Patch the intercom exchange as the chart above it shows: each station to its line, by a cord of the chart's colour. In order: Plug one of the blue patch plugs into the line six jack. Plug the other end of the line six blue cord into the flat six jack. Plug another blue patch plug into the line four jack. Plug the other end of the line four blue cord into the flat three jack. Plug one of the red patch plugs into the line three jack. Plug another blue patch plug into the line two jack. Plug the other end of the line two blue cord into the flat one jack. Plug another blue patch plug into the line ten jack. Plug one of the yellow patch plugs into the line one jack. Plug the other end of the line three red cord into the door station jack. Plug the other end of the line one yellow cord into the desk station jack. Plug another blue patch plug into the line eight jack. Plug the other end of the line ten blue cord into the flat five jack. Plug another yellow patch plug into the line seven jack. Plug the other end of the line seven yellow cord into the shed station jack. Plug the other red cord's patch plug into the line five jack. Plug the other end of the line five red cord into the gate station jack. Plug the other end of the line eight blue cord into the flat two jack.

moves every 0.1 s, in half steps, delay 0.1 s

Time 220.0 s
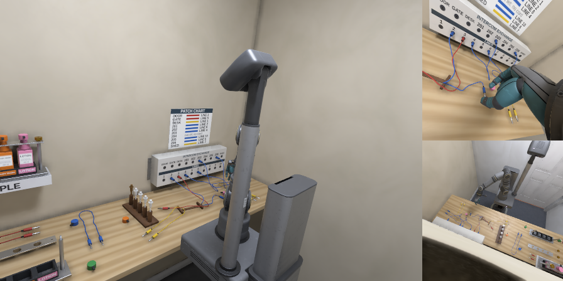C515 R541639568484599498473497596016t513520604i513559606m506537562e545555479

hold
hold
R499500501
R497500503
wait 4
B500498500
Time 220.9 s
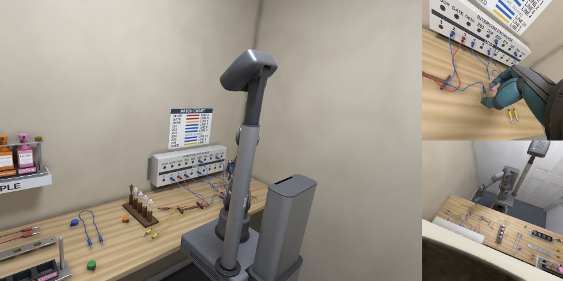C515 R541639569484599498473498596016t513520604i513559606m506537562e545555479

B501490500
B502480500
R503502506500500500500 B503468499
B503458499
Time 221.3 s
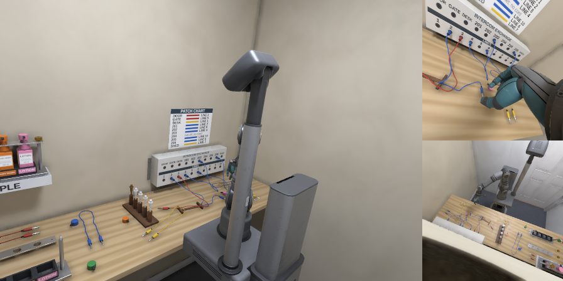C515 R544639573484599498473497596016t513520604i513559606m506537562e547555482

B504449499
B504443499
B505437499
B505433499
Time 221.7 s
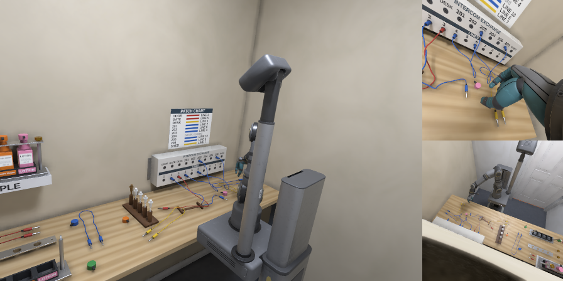C515 R559639589484599498473497596016t513520604i513559606m506537562e560555497

R501500501 B505430498
B505430498
B506432499
B505435499
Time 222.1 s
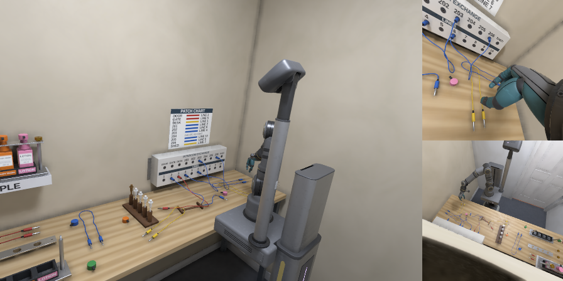C515 R579639611484599498473497596016t513520604i513559606m506537562e580555519

B505440499
B504446499
B504455499
B503464499
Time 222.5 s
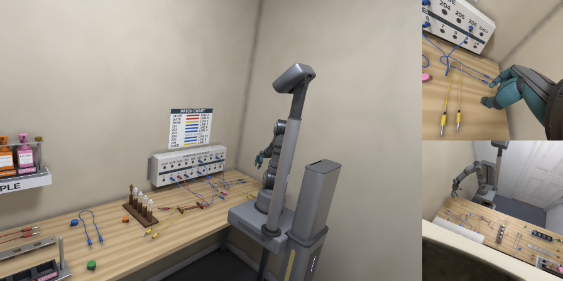C515 R595640629484599498474497596016t513520604i513559606m506537562e596555538

B502475499
B501486500
hold
hold
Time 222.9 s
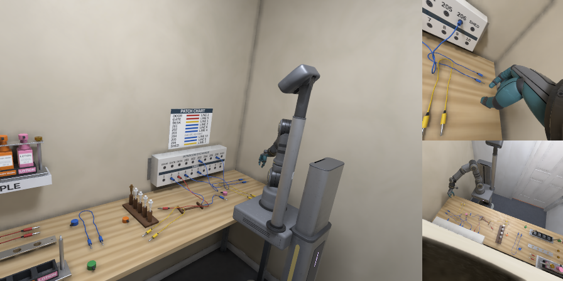C515 R602640636484599498474497596016t513520604i513559606m506537562e604555546

hold
hold
hold
R489506495496492501500
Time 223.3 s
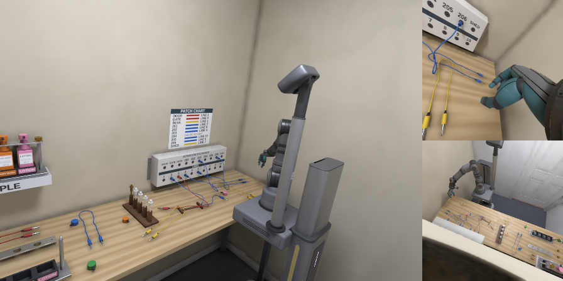C515 R601639636484599498474497596016t513520604i513559606m506537562e604555546

R474514486493482502500
R457524478486466503500
R444530471482454505500
R437534467477442506500
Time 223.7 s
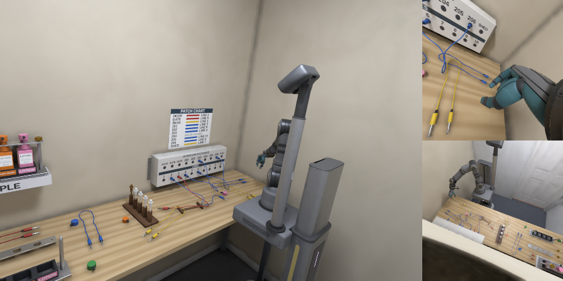C515 R597642633483598492464501593016t513520604i513559606m506537562e604555548

R433536466475434509500
R433536466473428510500
R434536467473426510500
R439534469476426510500
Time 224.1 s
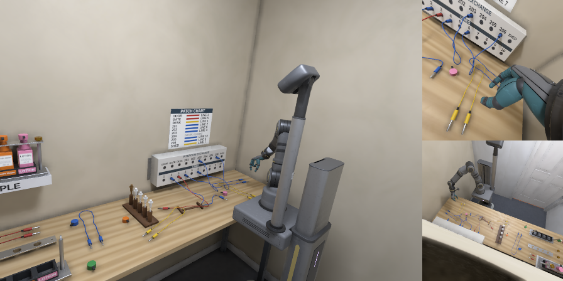C515 R587647628485595474434510574016t513520604i513559606m506537562e605557556

R441534468478426512500
R441532468479424510500
R441532468480424512500
R441530468482424510500
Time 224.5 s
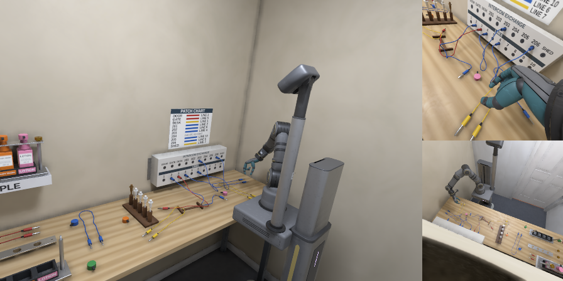C515 R578652622494591459410513541016t513520604i513559606m506537562e605562568

R441530468485424510500
R441530468486424509500
R440532467487424510500
R439532466489422509500
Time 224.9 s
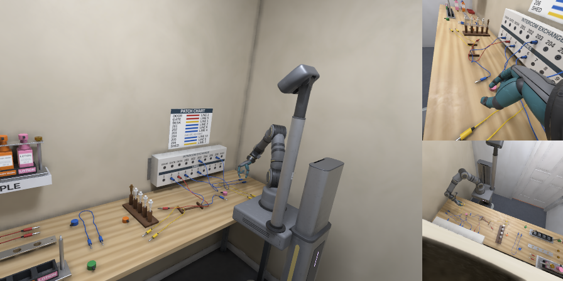C515 R570657617508587451400509500016t513520604i513559606m506537562e602568579

R437532464490422510500
R436532463492422509500
R434534462494422509500
R433536460497422509500
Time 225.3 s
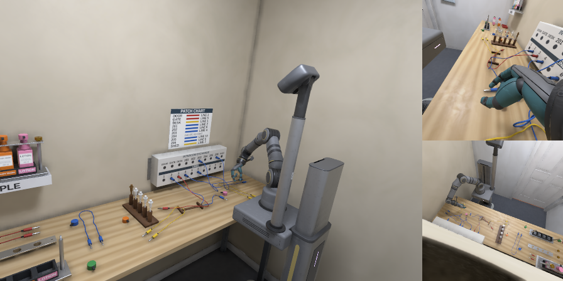C515 R561662612524585453409503459016t513520604i513559606m506537562e596576586

R429538462500422508500
R423542465502422510500
R417548470503424511500
R413556483506428511500
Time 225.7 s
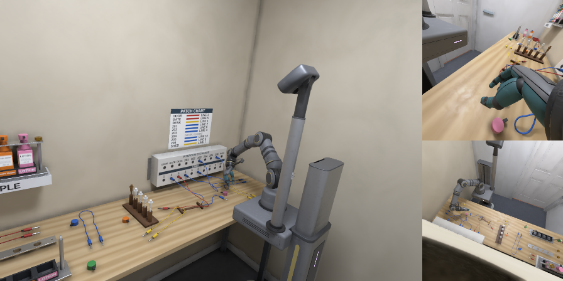C515 R550668606537587466433500426016t513520604i513559606m506537562e586584590

R414560497509436514500
R422558514509454511500
R435552527506472508500
R451542531504486504500
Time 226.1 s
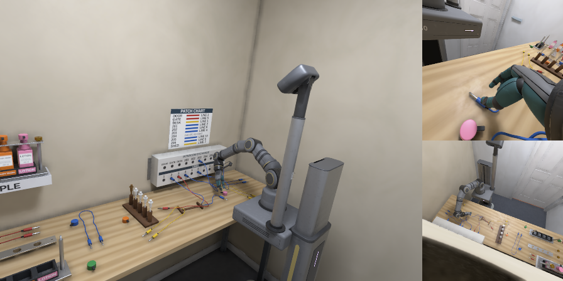C515 R537677606540590482460499408016t513520604i513559606m506537562e574595592

R467532529
hold
hold
R497502503
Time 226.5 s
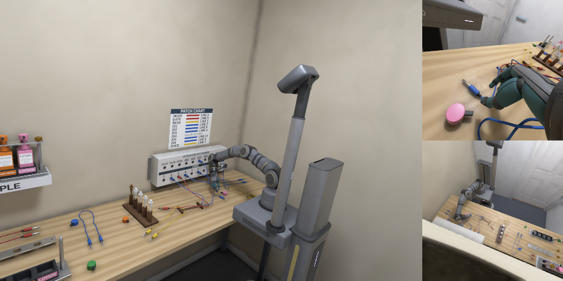C515 R532682611540591485464500407016t513520604i513559606m506537562e569607592

R499500501
hold
hold
R513508493
R525520483
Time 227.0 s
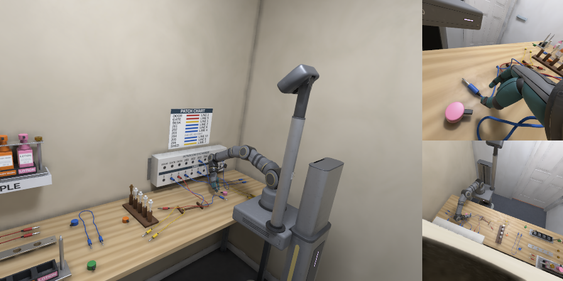C515 R531682611540591485464500407016t513520604i513559606m506537562e568608592

R535532475
R536538474
R532538478
R525536483
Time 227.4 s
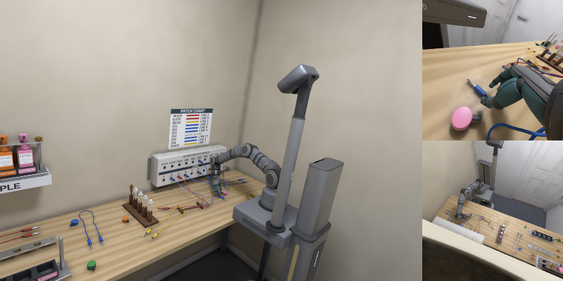C515 R536687607540591485464500407016t513520604i513559606m506537562e571604593

R517530488
R510522493
R506514497
hold
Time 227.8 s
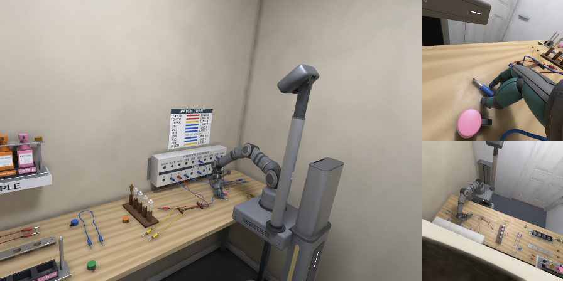C515 R539691605540591485464500407016t513520604i513559605m506537562e572604593

Rt499501500
Ri499500500
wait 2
Rt500505500i500495500
hold
Rt500505500i500494500
Rt499505500i500494500
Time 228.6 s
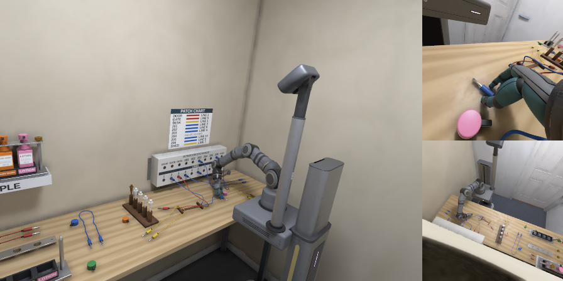C515 R539691605539591485464500407013t513522605i513558606m506537562e572604593

Rt499504500i500493500
Rt499505500i500492499
Rt500505500i501490499
Rt500505500i501490499
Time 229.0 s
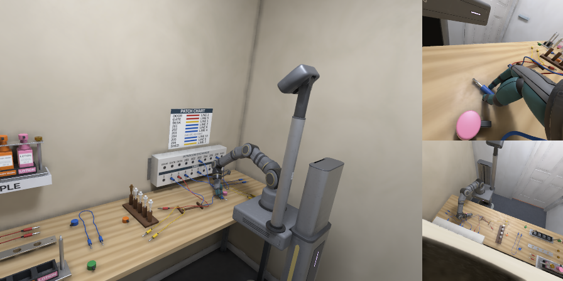C515 R538691605539591484464499407007t513527605i513556607m506537562e572604593

Ri501490499
Rt500505498i501489497
Rt501511496i503483494m500500497
Rt502516493i504479491
